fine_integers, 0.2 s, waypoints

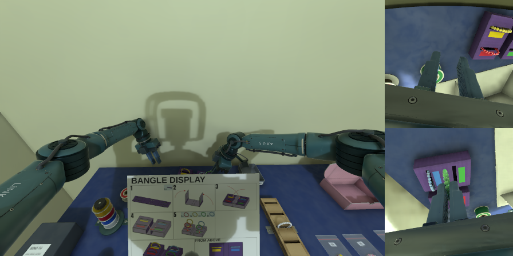R 534 -101 109, 4 36 -93, -99 13 1, 5. L 603 185 113, -16 -33 -93, -20 -91 36, 26. Base. Camera 120 0 601, 86 0 -51, 0 -100 0
53356,-10136,10904,-18729,21448,3635,478,60284,18517,11277,27656,-3265,-1736,2606,0,0,0

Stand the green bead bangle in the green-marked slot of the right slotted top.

53738,-7144,9600,-18064,21783,3523,0,60282,18515,11310,27653,-3265,-1734,2605,-3,1,1
